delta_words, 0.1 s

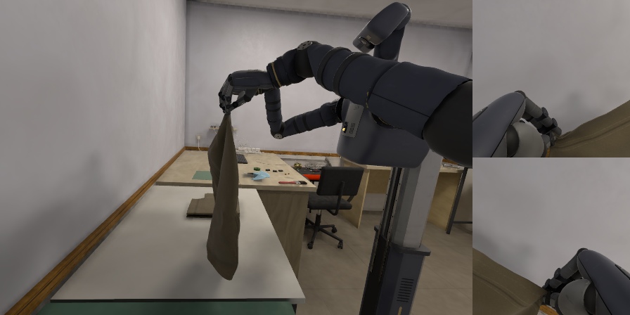R -34 -10 923, -41 90 -13, -90 -43 -9, 0, tips 13 44 124, 21 53 126, 3 50 125, -12 47 122, -27 49 110. L -14 -11 606, -38 82 43, 90 43 -3, 0, tips 11 -51 120, 21 -55 126, 4 -57 127, -13 -47 122, -28 -49 109. Base. Camera 532, 1 20 98, 100 -6 0

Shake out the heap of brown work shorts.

R up 1t506536479i498476489m502490494r500500500l500501500 L up 1t508478487i498522490m501514492l500500500
